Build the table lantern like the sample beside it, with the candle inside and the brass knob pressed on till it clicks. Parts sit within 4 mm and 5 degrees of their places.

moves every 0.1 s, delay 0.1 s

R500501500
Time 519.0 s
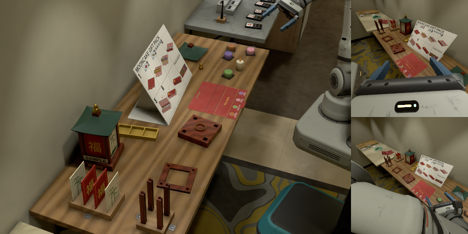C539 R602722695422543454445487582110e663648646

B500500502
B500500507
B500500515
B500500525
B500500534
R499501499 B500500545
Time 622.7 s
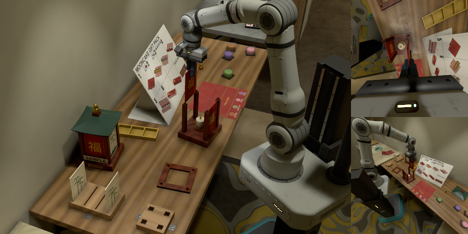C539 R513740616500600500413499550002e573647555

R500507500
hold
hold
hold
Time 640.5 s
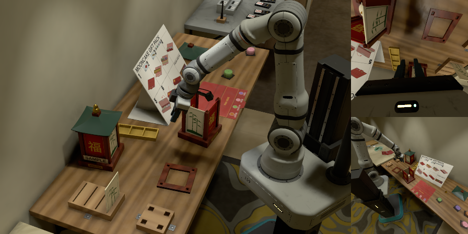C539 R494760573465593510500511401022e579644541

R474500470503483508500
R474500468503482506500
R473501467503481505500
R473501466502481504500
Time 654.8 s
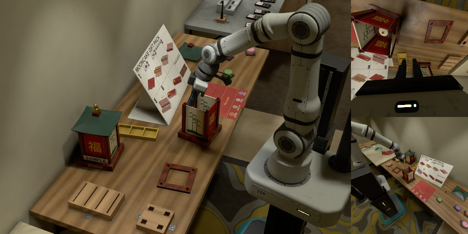C539 R512749584466594504488500401016e592643536

R501501503 B482495501
B476495495
R501501500 B470496490
B465497486
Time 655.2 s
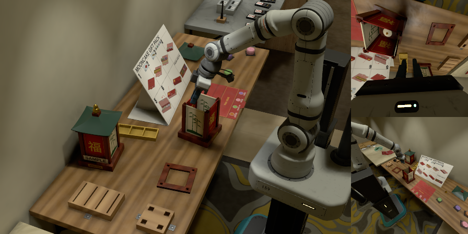C539 R516749590466594502491499400016e598643545

R501501501 B461497485
B457498485
B453498485
B450499485
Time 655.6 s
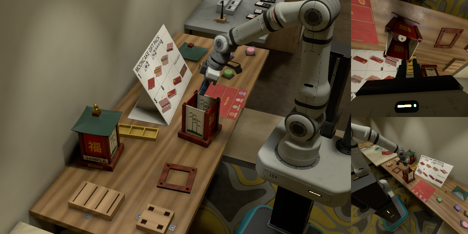C539 R524749604466594502491499400016e605643556

B448499485
B448500484
B448501484
B449501484
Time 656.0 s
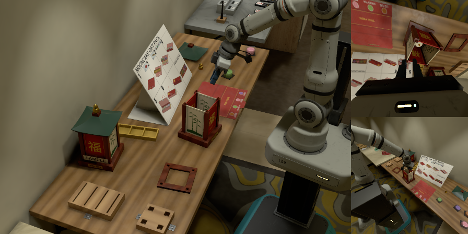C539 R538749626466594502491499400016e620643580

B450502485
B453502485
B457503487
B461503488
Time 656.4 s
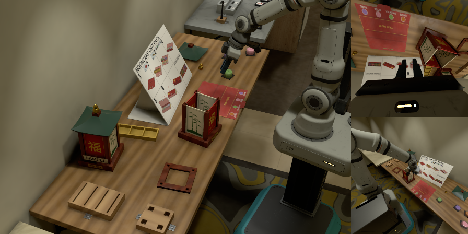C539 R549749645466594503490499401016e630643598

B465504491
B471504494
B477504497
B484505500
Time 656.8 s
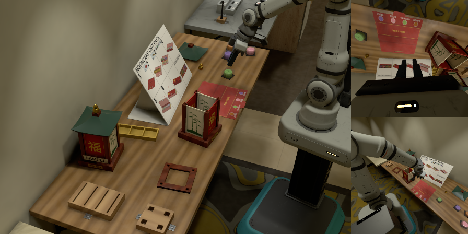C539 R556749658466594503488499401016e637643609

B490505502
hold
hold
hold
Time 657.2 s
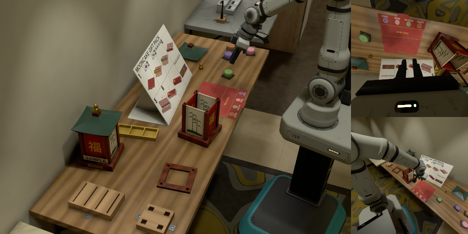C539 R557749660466594503488499401016e638643611

hold
hold
R497491496500502499528 B500500500
R493482489500504498500
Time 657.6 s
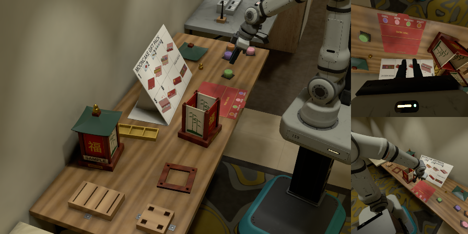C539 R557748659466594504487499401016e638643610

R485481477500509495500
R478485467499514492500
R473493461498516492500
R473500459497517493500
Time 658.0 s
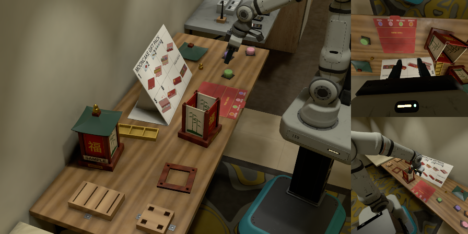C539 R549741646476597508470500405044e638643609

R473506458495518493500
R472509458494518494500
R472512458492517494500
R473513458491517495500
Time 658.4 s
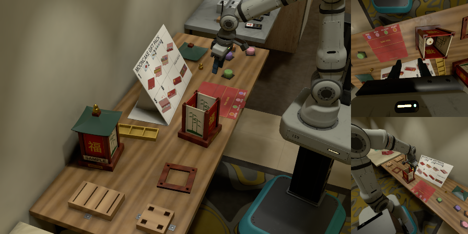C539 R537744628488599504446497416044e625645610

R474514458490517495500
R474515459490516495500
R475515460489515494500
R475515460489515494500
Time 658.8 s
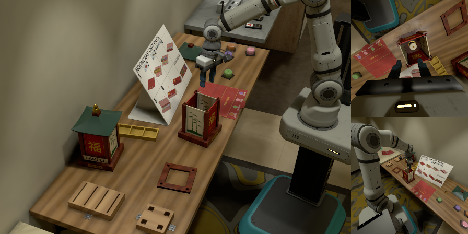C539 R527749610496600492428492432044e610649608

R475515461488515494500
R476515461488514494500
R475515462488514495500
R475515462487515496500
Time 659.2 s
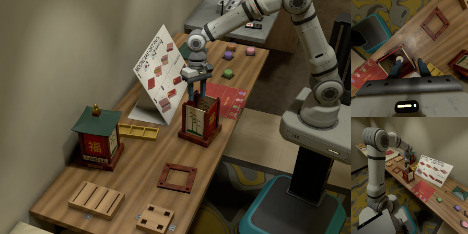C539 R516755593502597476414490450044e596656606

R475516462487515495500
R475517462488514495500
R475518463488514495500
R476519463488515495500
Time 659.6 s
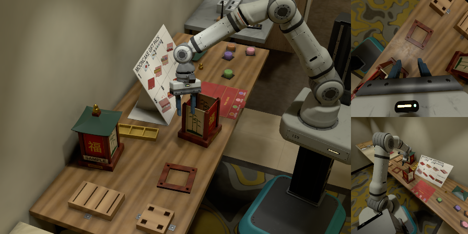C539 R506762576503591459405490471044e584664604

R476521465488515495500
R476523465488515496500
R477527467488516496500
R478531470489516497500
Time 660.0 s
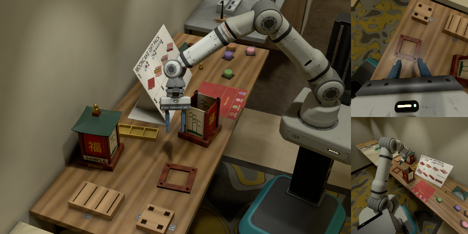C539 R496771560499583444400496495044e573673600

R480536473489516498500
R483539476489516499500
R487543482491515500500
R490544487493513501500
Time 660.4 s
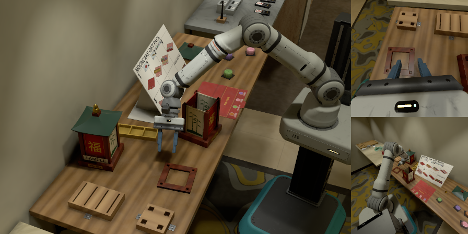C539 R489787550488574433401500517044e564684597

R494537491495508501500
R497527494
R499514498
hold
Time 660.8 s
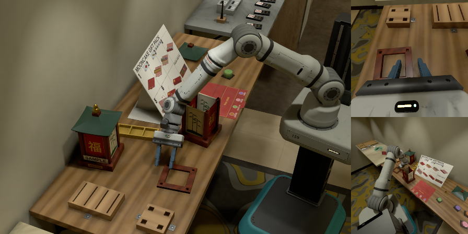C539 R487799546483570431403500524044e560691596

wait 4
R500501500
hold
hold
R501509494
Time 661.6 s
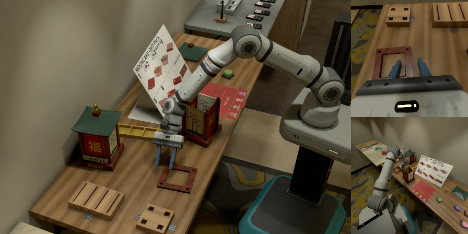C539 R488799547483571431403500524044e560691596

R502516489
R501520488
R499518492
R499511496
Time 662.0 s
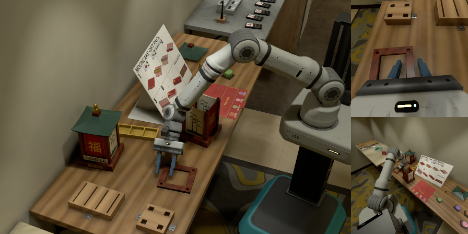C539 R488806542483571431403500524044e557696593

R499504499
hold
hold
R500503499501500499460
R500503499501500499460
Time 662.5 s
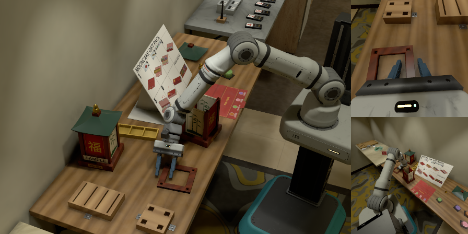C539 R488806542483571431403500524044e557696593

R500503499500500500460
R501503499499500500462
hold
hold
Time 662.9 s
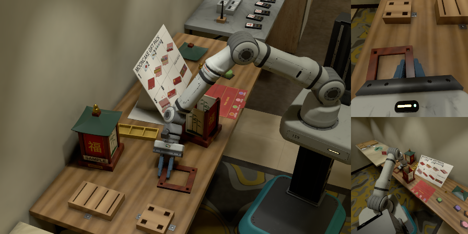C539 R488806542483571431403500524023e557696593

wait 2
R500492500
R500478501
R502462506500502500500
R505453512500504499500
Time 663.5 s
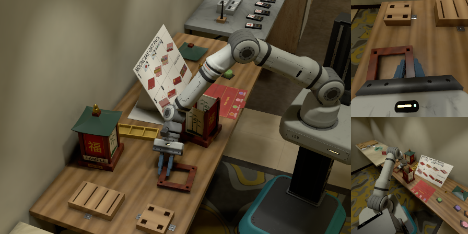C539 R488802542483571431403500524023e559693593

R508451518500504499500
R511453524500504500500
R513457529500504500500
R514459533500504500500
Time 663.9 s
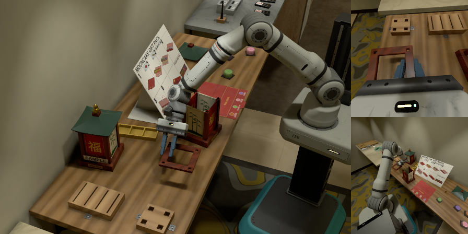C539 R491779551478571433405500531023e573674599

R516462536500504500500
R517465538500504499500
R518469540500505499500
R519472542500505500500
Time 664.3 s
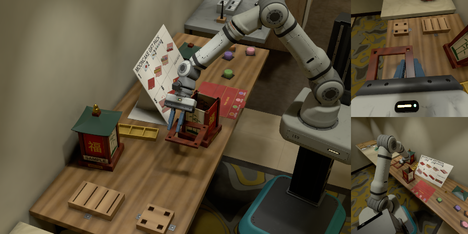C539 R498763567474571434407500537023e586662607

R520476544501504500500
R521481546501504500500
R522487548500504499500
R522493549500504499500
